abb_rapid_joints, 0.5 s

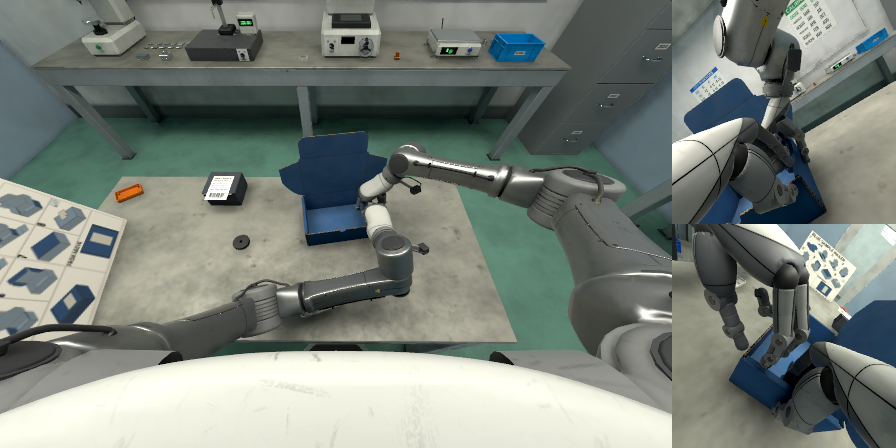R joints 57 45 -70 94 94 -57 -49, 603 -123 44, 1 -9 -100, -16 98 -9, 8, tips 17 38 133, 23 62 135, 8 62 133, -11 46 61. L joints 27 -2 -70 92 -38 -94 82, 526 -122 88, 41 3 -91, -90 -15 -41, 25, tips 15 -31 134, 26 -72 136, 7 -72 136, -11 -44 71. Torso joints 789. Base. Head 0 56. Camera 128 -1 676, 56 0 -83, 0 -100 0
T_ROB_R: MoveAbsJ [56.7,44.8,-69.9,93.6,93.6,-56.6,-49.4], vmax, fine, tool0;
T_ROB_R: g_MoveTo 7.6;
T_ROB_R: Set_thumb [16.6,38.2,132.9];
T_ROB_R: Set_index [23.4,62.0,135.3];
T_ROB_R: Set_middle [8.4,61.8,132.9];
T_ROB_R: Set_ring [-10.8,46.4,61.3];
T_ROB_L: MoveAbsJ [26.8,-2.4,-70.1,92.4,-37.8,-94.3,82.2], vmax, fine, tool0;
T_ROB_L: g_MoveTo 24.7;
T_ROB_L: Set_thumb [15.3,-30.8,134.3];
T_ROB_L: Set_index [26.1,-71.5,136.3];
T_ROB_L: Set_middle [6.9,-71.9,135.6];
T_ROB_L: Set_ring [-10.7,-44.0,71.4];
Set_torso [789.4];
Set_base [0.0,0.0,0.0];
Set_head [0.0,56.0];

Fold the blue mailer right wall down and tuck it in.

T_ROB_R: MoveAbsJ [67.6,46.8,-86.3,93.6,104.4,-44.7,-51.8], vmax, fine, tool0;
T_ROB_R: g_MoveTo 35.6;
T_ROB_R: Set_thumb [14.4,23.0,133.9];
T_ROB_R: Set_index [23.7,78.2,134.8];
T_ROB_R: Set_middle [8.2,77.8,134.6];
T_ROB_R: Set_ring [-10.8,45.3,67.3];
T_ROB_L: MoveAbsJ [26.6,-2.7,-69.8,93.8,-38.0,-95.5,80.8], vmax, fine, tool0;
T_ROB_L: g_MoveTo 25.7;
T_ROB_L: Set_thumb [15.3,-30.1,133.8];
T_ROB_L: Set_index [26.0,-71.5,135.8];
T_ROB_L: Set_ring [-10.7,-43.9,71.5];
Set_base [-0.1,-0.1,0.0];
